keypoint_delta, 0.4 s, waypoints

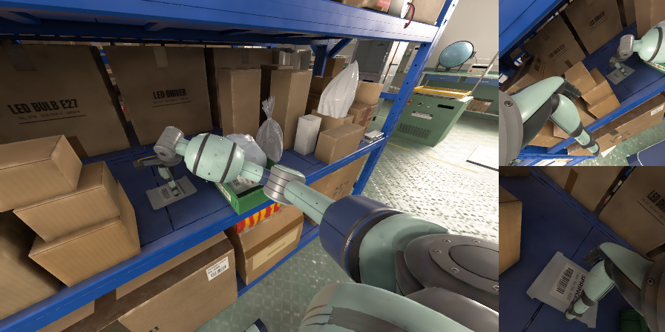R -276 391 466, 1 100 -2, -62 2 79, 96, tips 15 -12 123, 21 104 125, 4 107 125, -12 106 122. L -287 120 94, 0 100 0, 56 0 -83, 96, tips 15 12 123, 21 -106 124, 4 -106 125, -13 -107 122. Camera 429, 0 56 83, 100 -1 0

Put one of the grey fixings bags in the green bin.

R500503500t500499500i500502499m500500500r500500500 L500500500500500500500500500
